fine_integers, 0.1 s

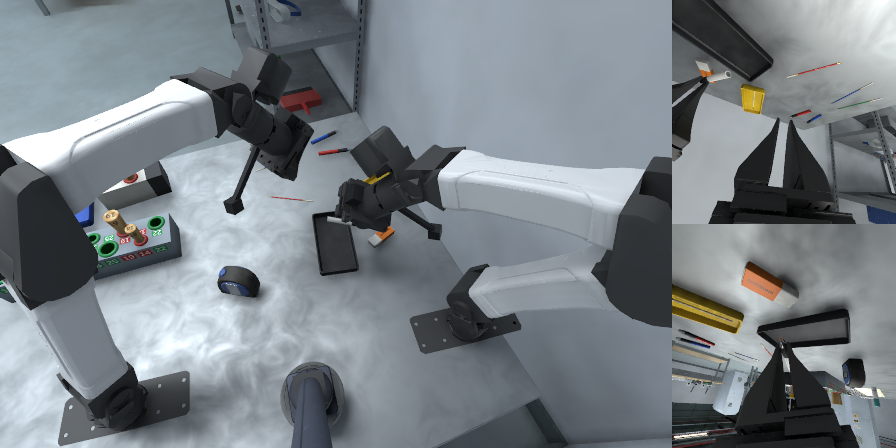R 280 -160 65, 38 40 -83, -90 37 -24, 9. L 375 -33 139, 32 -46 -83, 83 56 0, 13. Camera -90 -16 634, 55 -13 -82, -23 -97 0
27990,-16011,6459,-14954,20731,1450,912,37533,-3336,13907,12199,22865,-3667,1274

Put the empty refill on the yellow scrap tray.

27724,-15112,7083,-13052,22424,1730,665,37637,-1338,14101,12047,22932,-3637,1273
